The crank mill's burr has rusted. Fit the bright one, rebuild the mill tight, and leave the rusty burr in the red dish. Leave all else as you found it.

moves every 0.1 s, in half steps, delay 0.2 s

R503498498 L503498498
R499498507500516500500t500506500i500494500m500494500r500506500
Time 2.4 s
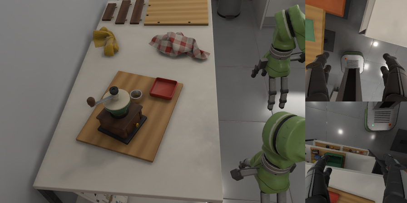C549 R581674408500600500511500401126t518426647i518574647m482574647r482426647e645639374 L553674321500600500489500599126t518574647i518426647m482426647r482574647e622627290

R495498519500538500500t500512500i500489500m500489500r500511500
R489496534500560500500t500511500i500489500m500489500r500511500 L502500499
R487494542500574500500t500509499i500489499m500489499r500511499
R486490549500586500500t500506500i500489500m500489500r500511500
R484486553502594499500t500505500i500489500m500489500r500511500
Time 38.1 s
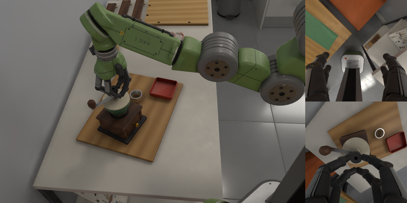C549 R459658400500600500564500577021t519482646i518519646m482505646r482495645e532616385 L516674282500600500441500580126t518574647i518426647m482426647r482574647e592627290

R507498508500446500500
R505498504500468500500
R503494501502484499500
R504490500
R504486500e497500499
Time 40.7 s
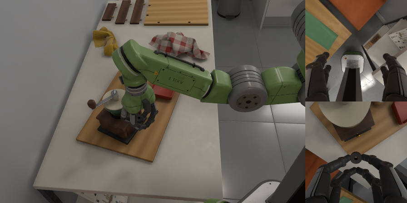C549 R479677377500600501585500552021t518482646i518519646m482505646r482495645e553642375 L516674282500600500441500580126t518574647i518426647m482426647r482574647e592627290

R510586490498512501500
R506566494
R503542498501502502500
R502528499t500517493i500475489m500477487r500522487
R503516501t500506498i500491497m500492496r500508496
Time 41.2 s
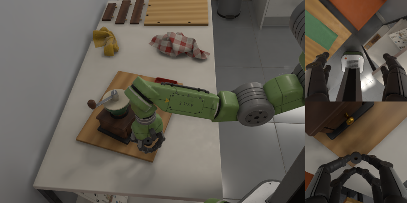C549 R482700373500600500591500541021t518482646i518519646m482505646r482495645e558653374 L516674282500600500441500580126t518574647i518426647m482426647r482574647e592627290

R503510501t500499500i500501500m500501500r500499500
Rt500499500i500501500m500501500r500499500
Rt500498500i500501500m500501500r500499500
Rt500498500i500502500m500502500r500498500
Rt500494500i500505500m500507500r500493500
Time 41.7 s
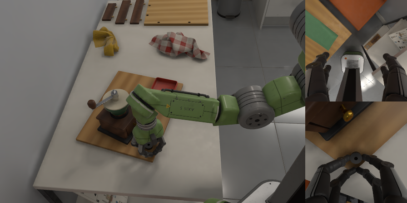C549 R482703373500600501591500541026t518479646i518521647m482507646r482493646e558655374 L516674282500600500441500580126t518574647i518426647m482426647r482574647e592627290

Rt500490500i500509500m500516500r500484500
Rt501493500i500506500m500517500r500483500
Rt501498500i500502500
Rt500502500i500498500m500507500
R503486501t500503500i500498500
R503464501
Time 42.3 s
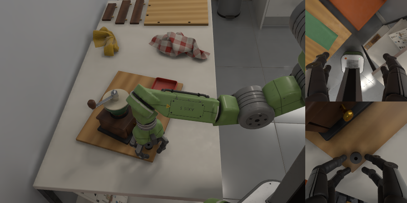C549 R482703373500600501591500541042t518470646i518528647m482523646r482477646e558655374 L516674282500600500441500580126t518574647i518426647m482426647r482574647e592627290

R493438504t500500501i500499500m500499500
R472416511500498500500t500503499i500494498m500494499r500506499
R453404518500496500500t500501500i500499500m500500501r500500501
R441400522500496500500
R439400523500496500500m500503501r500497501e431410509
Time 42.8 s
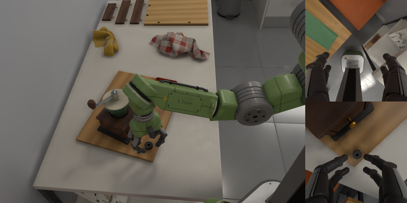C549 R479692374499600501591500541036t518473647i518525646m482525646r482475646e554649374 L517674282500600500441500580126t518574647i518426647m482426647r482574647e592627290

R439400526500496500500
R440402525500496500500i500501500
R442406524500496500500
R436406525501496502500
R429416529501496502500
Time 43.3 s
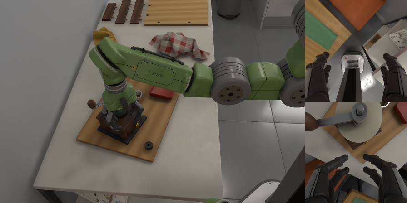C549 R463667380501600500590499545035t518474646i518525646m482526647r482474647e537627377 L516674282500600500441500581126t518574647i518426647m482426647r482574647e592626290

R427438530499496503500
R431470528499496503500
R447500521
R470516512
R491520505
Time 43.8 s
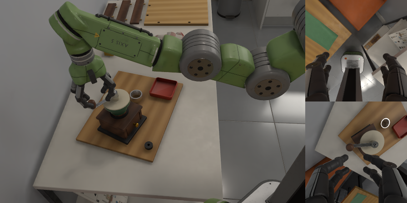C549 R444650388501600500588499548036t518474646i518526646m482526647r482474647e518609381 L516674282500600500441500581126t518574647i518426647m482426647r482574647e592626290

hold
hold
hold
hold
hold
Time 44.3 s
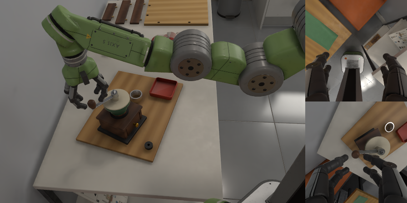C549 R440653389500600500588500548036t518474646i518526646m482526647r482474647e515610382 L516674282500600500441500581126t518574647i518426647m482426647r482574647e592626290

R504512495500492500500
R507526492500484500500
R508532493
R505528497t500502500i500497500m500496500r500503500
R504524500500498500500t500505500i500495500m500494500r500506500
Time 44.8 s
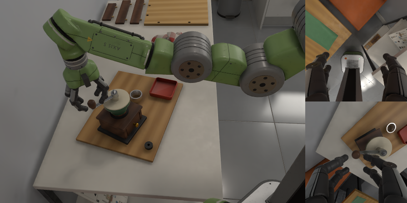C549 R440656389500600500585500553036t518474646i518526646m482526647r482474647e515612381 L516674282500600500441500581126t518574647i518426647m482426647r482574647e592626290

R504518500
R503510501t500504500i500495500m500494500r500506500
R504506500t500504500i500495500m500494500r500506500
R504502500t500504500i500495500m500494500r500506500
Rt500504500i500501500m500494500r500506500
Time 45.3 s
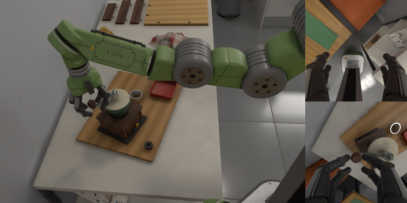C549 R440662388500600500584500555026t518479646i518521646m482520647r482480647e516617381 L516674282500600500441500581126t518574647i518426647m482426647r482574647e592626290

Rt500499500i500501500m500494500r500506500
Rt500499500m500494500r500506500
Rm500494500r500506500
Rm500494500r500506500
Rm500494500r500506500
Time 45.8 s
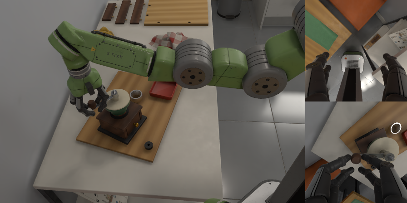C549 R440662388500600500584500555024t518480647i518521647m482511647r482488647e516617381 L516674282500600500441500580126t518574647i518426647m482426647r482574647e592626290

Rt500506498i500492497m500492496r500507496
Rt500515495i500479492m500481489r500519490
Rt500522490i500468485m500471481r500529481
Rt500523490i500468484m500470480r500530481
Rm500471481
